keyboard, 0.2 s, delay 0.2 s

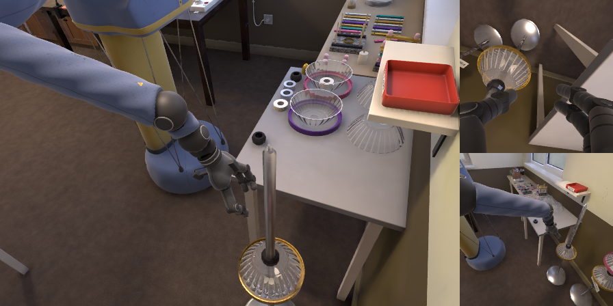R -26 716 509, 43 90 -8, 18 0 98, 66, tips 0 -45 176, 15 44 178, -15 43 178. Base. Camera 1500, -7 71 70, 99 10 0

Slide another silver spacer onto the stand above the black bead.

> d9 r16 w43 q3
